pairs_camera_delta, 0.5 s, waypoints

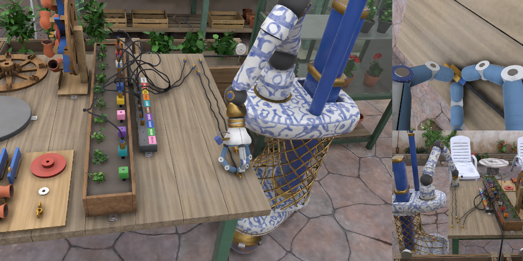R 139 137 1117, 4 100 8, -22 -7 97, 14, tips 0 -15 133, 13 7 133, -14 7 133. Base. Camera 805, 9 -77 -63

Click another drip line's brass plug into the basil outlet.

position x=+1 y=-12 z=-11 rotation rx=+0.3 ry=+0.0 rz=+0.1 grip=-14 thumb thumb_x=+0 thumb_y=+3 thumb_z=-2 index index_x=-7 index_y=-3 index_z=-5 middle middle_x=+7 middle_y=-3 middle_z=-5 | base forward=+0 left=+0 turn_left=+0.0
